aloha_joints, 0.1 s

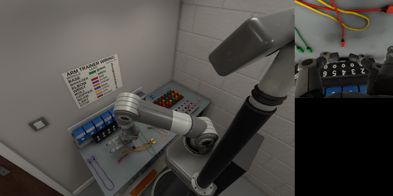R joints -49 57 -21 124 7 -27 -36, 545 196 68, 50 4 -86, 8 99 9, 26, tips 0 -26 158, 30 124 157, 0 24 160, -30 125 157. Torso joints 964. Base. Camera -52 457 1084, 55 -50 -67, -68 -73 -2
[-0.860, 0.990, -0.371, 2.162, 0.126, -0.479, -0.627, 0.17, 0.000, -0.026, 0.158, 0.030, 0.124, 0.157, 0.000, 0.024, 0.160, -0.030, 0.125, 0.157, 0.964, 0.000, 0.000, 0.000]

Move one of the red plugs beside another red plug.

[-0.855, 1.025, -0.367, 2.131, 0.136, -0.479, -0.620, 0.17, 0.000, -0.026, 0.158, 0.030, 0.124, 0.157, 0.000, 0.024, 0.160, -0.030, 0.125, 0.156, 0.964, 0.000, 0.000, 0.000]
